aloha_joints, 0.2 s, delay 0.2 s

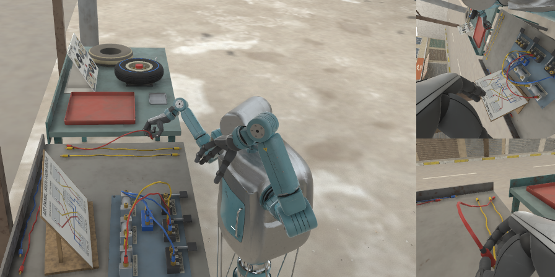R joints -7 41 82 94 70 -98 17, 271 -649 973, 43 50 -75, 67 -74 -10, 2, tips 14 35 106, 18 58 107, 7 46 63. L joints 149 54 -70 83 125 -102 -49, 387 277 1392, 58 5 -81, 0 100 6, 96, tips 15 12 123, 21 -106 124, 4 -106 125. Torso joints 265. Base. Camera 895 1330 2153, -37 -79 -49, -92 39 7
[2.597, 0.950, -1.221, 1.453, 2.184, -1.774, -0.853, 1.00, 0.015, 0.012, 0.123, 0.021, -0.106, 0.124, 0.004, -0.106, 0.125, -0.122, 0.720, 1.439, 1.636, 1.222, -1.717, 0.296, 0.02, 0.014, 0.035, 0.106, 0.018, 0.058, 0.107, 0.007, 0.046, 0.063, 0.265, 0.000, 0.000, 0.000]

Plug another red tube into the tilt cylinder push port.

[2.600, 0.946, -1.221, 1.448, 2.184, -1.777, -0.854, 1.00, 0.015, 0.012, 0.123, 0.021, -0.106, 0.124, 0.004, -0.106, 0.125, -0.052, 0.712, 1.238, 1.694, 1.441, -1.685, 0.355, 0.00, 0.016, 0.049, 0.098, 0.021, 0.042, 0.095, 0.007, 0.046, 0.063, 0.264, 0.000, 0.000, 0.000]
